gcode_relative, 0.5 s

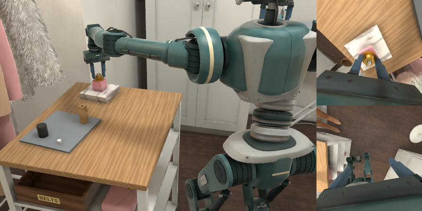R 347 -230 352, 0 0 -100, 0 -100 0, 110. L 540 527 105, 0 0 -100, -20 98 0, 38. Base. Camera -842 573 700, 85 -21 -49, -24 -97 0

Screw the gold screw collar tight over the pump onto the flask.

T2 G91 G1 X0.3 Y0.2 Z0.4 A0.0 B0.0 C0.3 S0.0
